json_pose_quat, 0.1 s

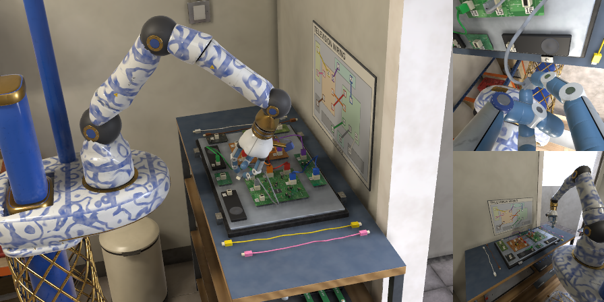R 419 -138 168, -29 34 -89, -61 -78 -10, 21, tips 0 28 102, 13 5 150, -13 4 151. Base. Camera 106 -1582 1053, 16 86 -49, 97 -22 -6
{"arm": {"position": [0.419, -0.138, 0.168], "rotation": [0.120, -0.923, 0.305, 0.199], "gripper": 0.021, "thumb": [0.000, 0.028, 0.102], "index": [0.013, 0.005, 0.150], "middle": [-0.013, 0.004, 0.151]}, "base": [0.000, 0.000, 0.000]}

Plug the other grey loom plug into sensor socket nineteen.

{"arm": {"position": [0.406, -0.097, 0.172], "rotation": [0.218, -0.937, 0.222, 0.157], "gripper": 0.006, "thumb": [0.000, 0.028, 0.101], "index": [0.001, 0.002, 0.145], "middle": [-0.002, 0.004, 0.146]}}
